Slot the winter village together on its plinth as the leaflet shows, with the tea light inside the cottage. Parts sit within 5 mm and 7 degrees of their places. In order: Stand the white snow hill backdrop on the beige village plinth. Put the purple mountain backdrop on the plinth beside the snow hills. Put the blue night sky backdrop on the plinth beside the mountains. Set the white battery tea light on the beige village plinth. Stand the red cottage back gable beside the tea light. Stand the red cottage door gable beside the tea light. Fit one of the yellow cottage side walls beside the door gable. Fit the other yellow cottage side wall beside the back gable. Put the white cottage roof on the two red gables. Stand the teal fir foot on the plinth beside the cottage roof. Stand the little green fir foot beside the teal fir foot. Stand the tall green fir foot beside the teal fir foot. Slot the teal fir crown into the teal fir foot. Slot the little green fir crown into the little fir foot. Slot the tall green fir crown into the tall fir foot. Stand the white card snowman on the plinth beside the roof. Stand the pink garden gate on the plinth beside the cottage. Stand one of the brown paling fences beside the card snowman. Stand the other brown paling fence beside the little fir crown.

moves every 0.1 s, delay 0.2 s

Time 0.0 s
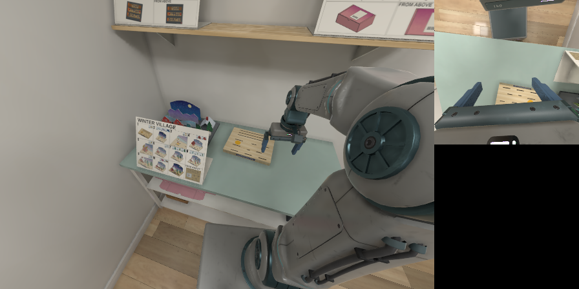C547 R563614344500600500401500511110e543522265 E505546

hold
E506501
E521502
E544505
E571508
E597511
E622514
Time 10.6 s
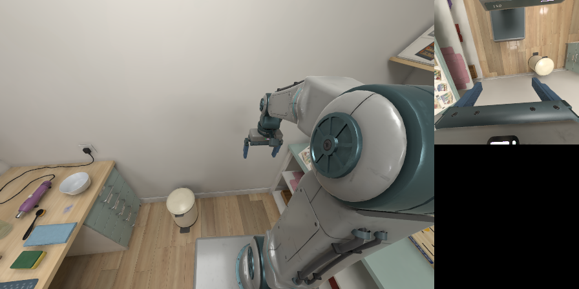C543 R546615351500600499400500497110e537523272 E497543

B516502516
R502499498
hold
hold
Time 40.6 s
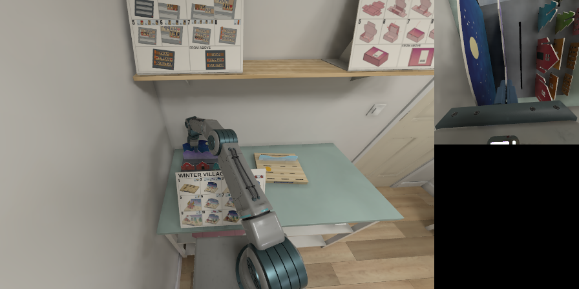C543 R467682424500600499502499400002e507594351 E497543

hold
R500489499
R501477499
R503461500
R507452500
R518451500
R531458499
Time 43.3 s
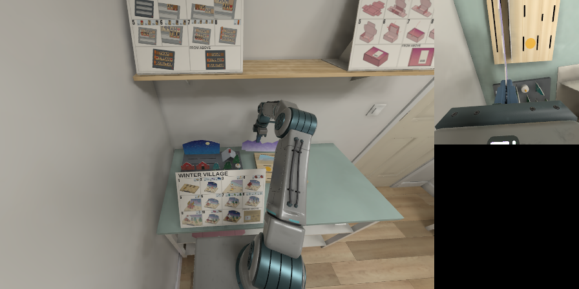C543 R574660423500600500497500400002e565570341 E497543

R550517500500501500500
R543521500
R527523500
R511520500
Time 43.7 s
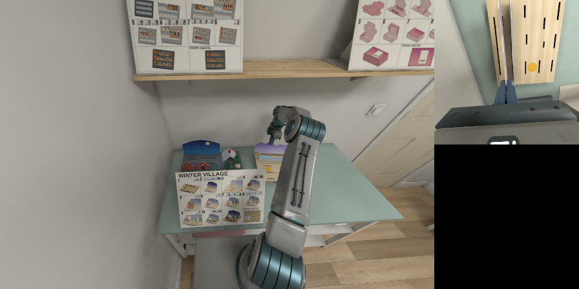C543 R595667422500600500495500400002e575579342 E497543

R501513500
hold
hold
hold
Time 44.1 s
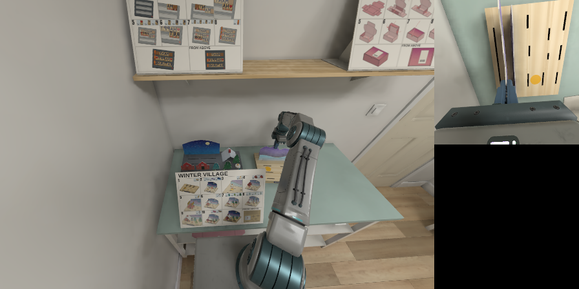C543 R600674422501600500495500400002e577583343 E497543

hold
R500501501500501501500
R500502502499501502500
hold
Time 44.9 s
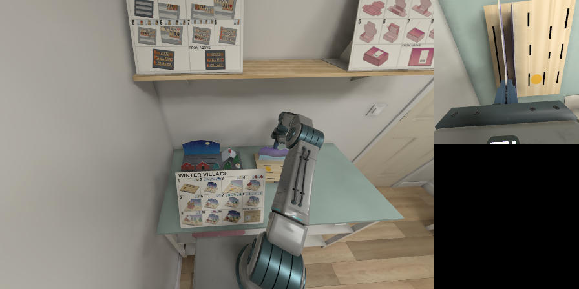C543 R600674423499600499494499400002e577585344 E497543

R501508499
R500508500
R500508500
R500508500
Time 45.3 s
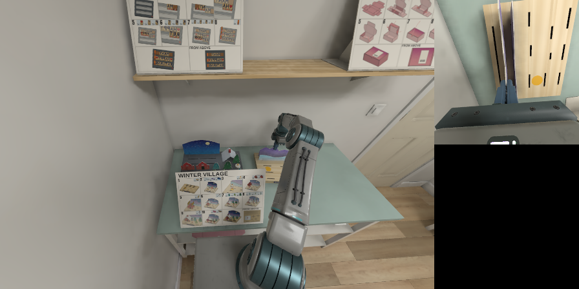C543 R600677423499600500495499400002e577586344 E497543

hold
hold
hold
R500501500500500500510
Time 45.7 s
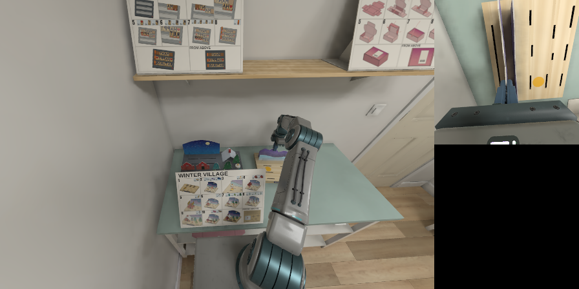C543 R601679423499600499494499400002e577587345 E497543

R500501500500500500506
hold
hold
hold
hold
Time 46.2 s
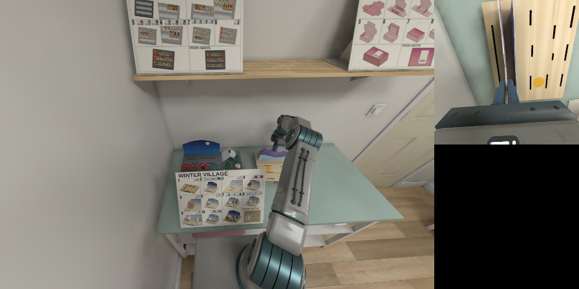C543 R600679423499600499494499400005e577587345 E497543

R500500500500500500517
hold
hold
hold
hold
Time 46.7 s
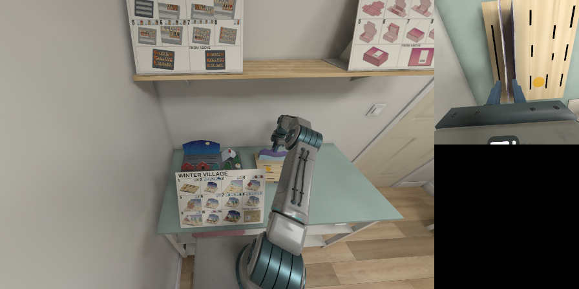C543 R600679423499600499494499400022e577588345 E497543

hold
R500488500500500500512
R497477500
R482471501
R464475502501499500500
R450482504
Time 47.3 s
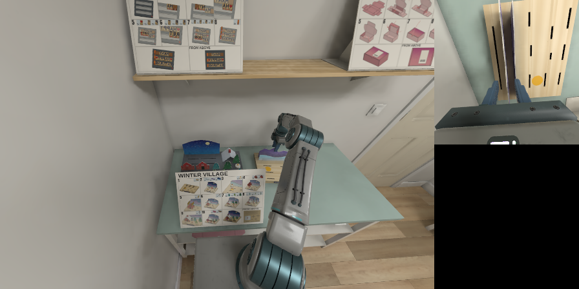C543 R600673423499600500494500400034e576583344 E497543

R445489505500499500500
R443493505500499500500
R443494505
R442493505501499500500
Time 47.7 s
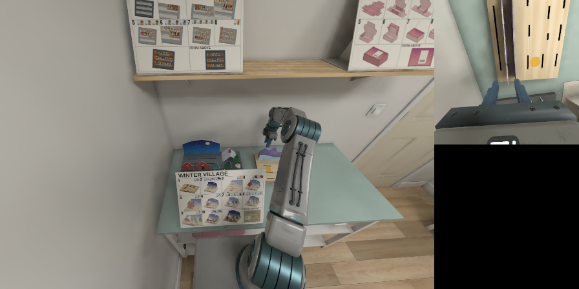C543 R579667425499600500496500400034e566575344 E497543

R442493505
R443493505501499500500
R443493504
R443494504500498501500
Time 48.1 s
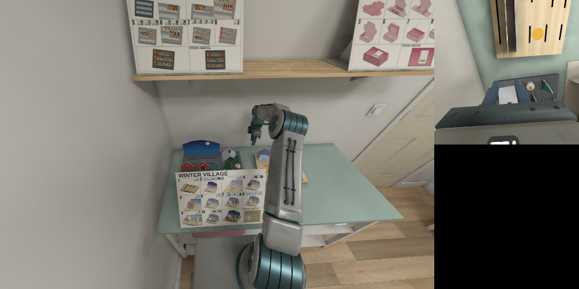C543 R556664427500600501497501400034e554571345 E497543

R442494505
R443494505501499500500
R442493505501499500500
R443493505
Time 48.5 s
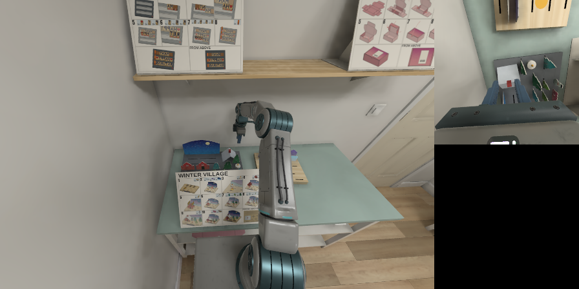C543 R532661429499600502499502400034e542571347 E497543

R443494505500499500500
R443494505501499500500
R442493505501499500500
R443493505501499500500
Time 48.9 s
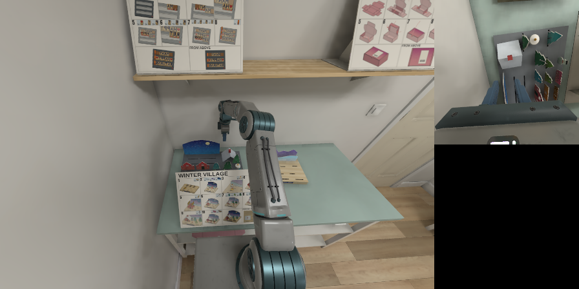C543 R509659432500600502500502400034e529575349 E497543

R444495505501499500500
R446499504501499500500
R452505504501499501500
R470514503
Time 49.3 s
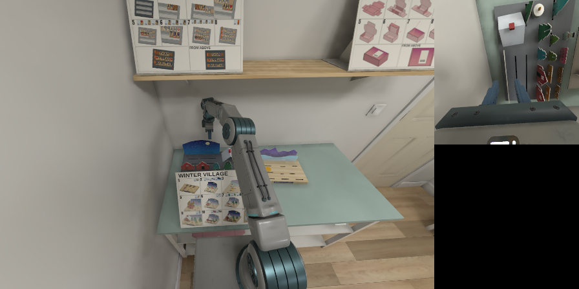C543 R485656434500600504501504400034e515585351 E497543

R488519501500500500500
R499513500
hold
hold
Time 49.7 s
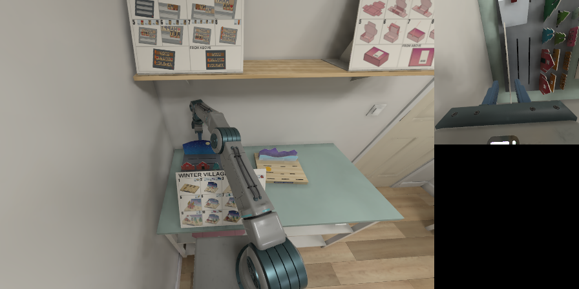C543 R475662435500600504502504400034e509593352 E497543

R501500500
hold
hold
hold
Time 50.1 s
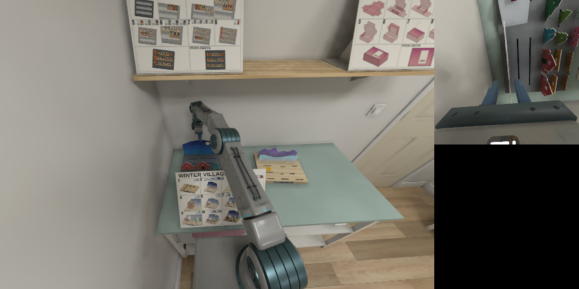C543 R475662435500600504502504400034e509593352 E497543

R501508500
R501518500
R501526501
R500528501
R500527500
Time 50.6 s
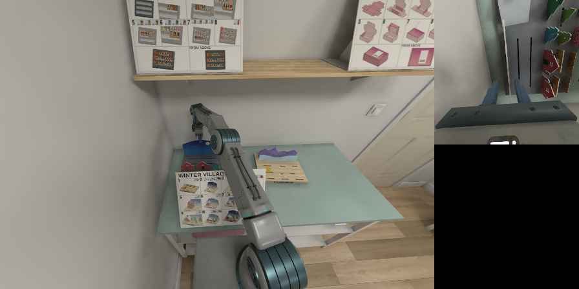C543 R475668435500600504502504400034e509595353 E497543

R500524500
R500518501
R500514500
R500507500
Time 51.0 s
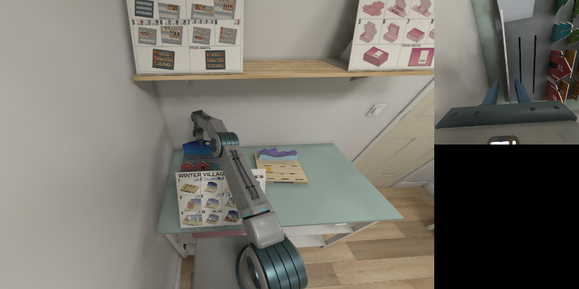C543 R475678435500600504502504400034e509600354 E497543

hold
R500500500
hold
R500500500500500500466
hold
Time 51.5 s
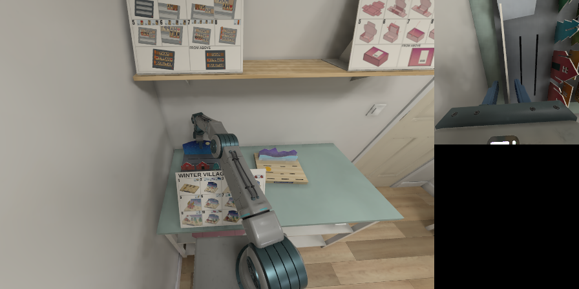C543 R475680435500600504502504400034e509601354 E497543

hold
hold
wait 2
R500488500
R502476500
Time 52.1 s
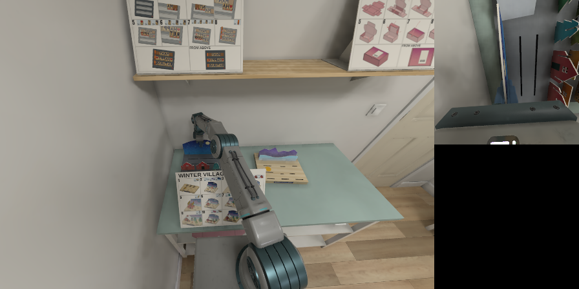C543 R475680435500600504502504400002e509602354 E497543

R511462500
R523459499
R539466498
R551479497499501500500
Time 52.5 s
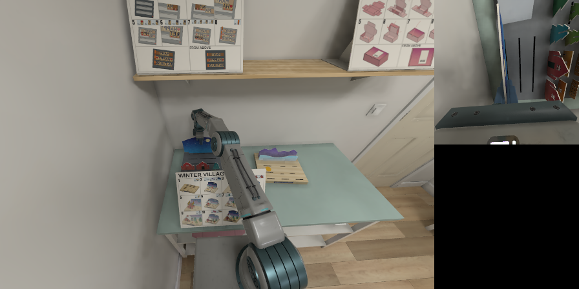C543 R478670435500600505502505400002e512592352 E497543

R558488497
R558490498499501500500
R558490498
R558490498500501500500
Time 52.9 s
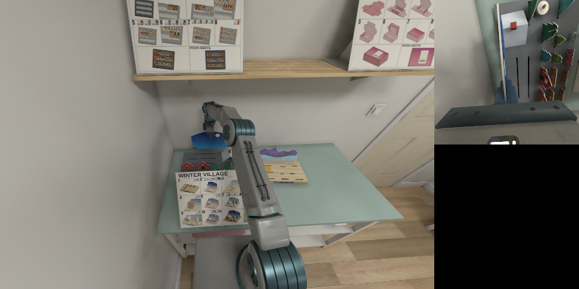C543 R498661434500600504501504400002e526579350 E497543

R559491498
R559492497499501499500
R558494497499501499500
R558496498
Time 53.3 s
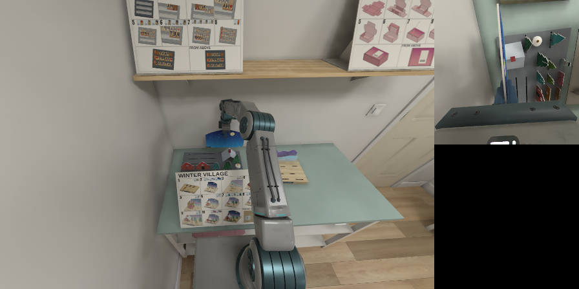C543 R522658433499600504500504400002e539572348 E497543

R559497498500501500500
R559499498
R559501498499501500500
R559503498
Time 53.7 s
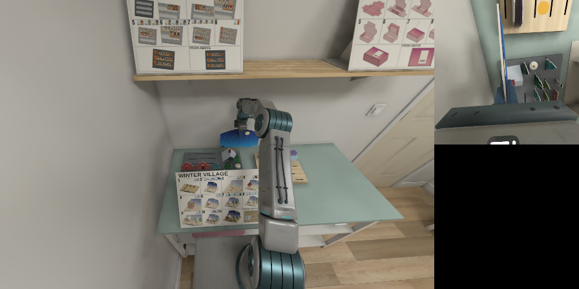C543 R546656432500600503499503400002e551571346 E497543

R559504498500502499500
R558505497
R558506497500501500500
R559507497499501500500
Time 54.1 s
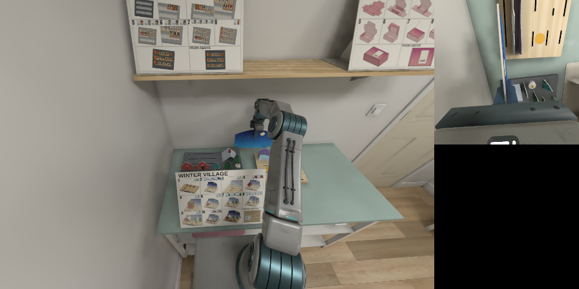C543 R571657430500600502497502400002e562574345 E497543

R559507498
R557509498
R551516498500501500500
R542524498
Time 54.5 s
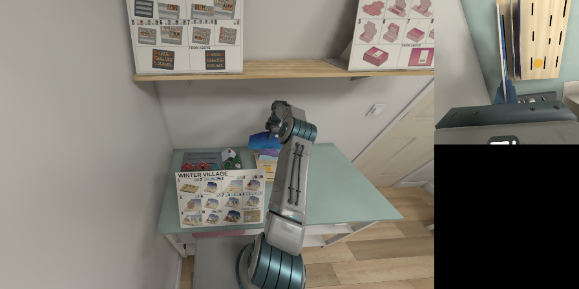C543 R594660429500600501496501400002e573584345 E497543

R524527500
R509523500
R500514500
hold
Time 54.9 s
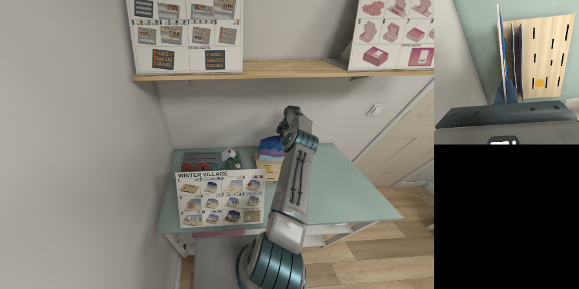C543 R609670428500600501495501400002e578595347 E497543

R500500500
hold
hold
R499502500
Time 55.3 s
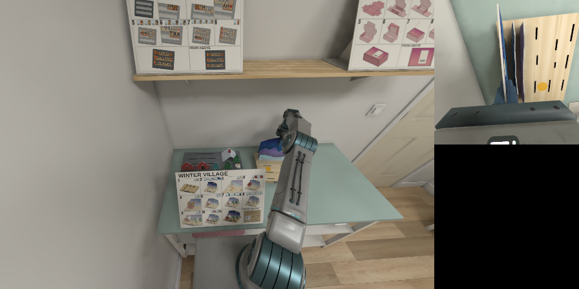C543 R609672428500600501495501400002e578596347 E497543

R499505500
R499507500
R500506500
R500506500
R500506500
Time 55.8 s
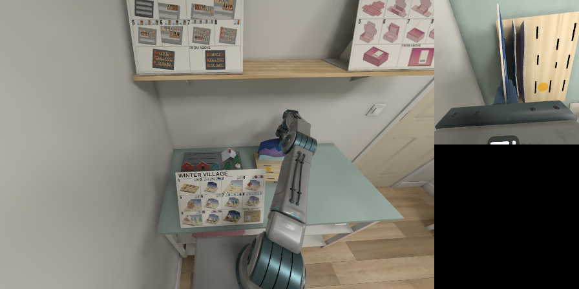C543 R609674428500600501495501400002e578597347 E497543

R500507500
R500506500
R500504500
hold
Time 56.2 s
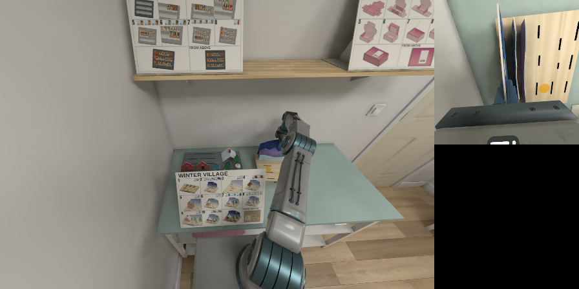C543 R609677428500600501495501400002e578598347 E497543

hold
R500502500500500499510
R500502500500500499506
hold
